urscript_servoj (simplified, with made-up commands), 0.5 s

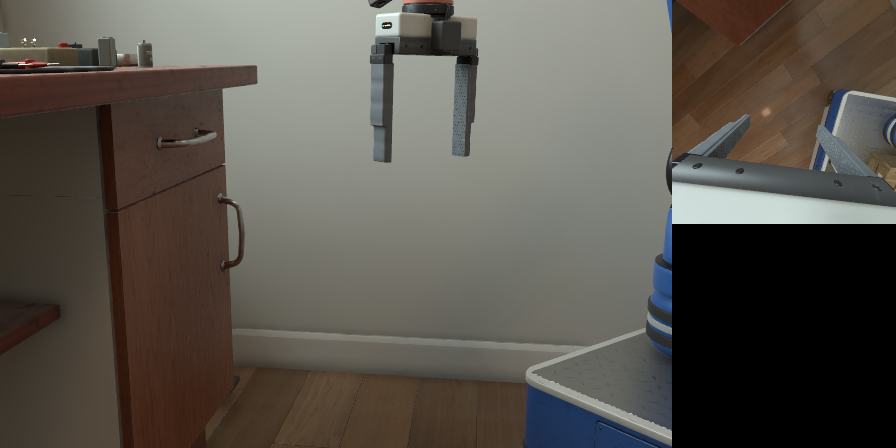R joints -85 14 105 0 60 84, 324 563 677, 0 3 -100, 2 -100 -3, 124. Camera -429 1228 794, 80 -56 -21, -57 -82 -1
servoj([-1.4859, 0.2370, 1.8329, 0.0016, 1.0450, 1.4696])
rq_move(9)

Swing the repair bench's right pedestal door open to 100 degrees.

servoj([-1.3426, 0.1614, 2.0349, 0.0133, 0.6943, 1.2042])
rq_move(76)
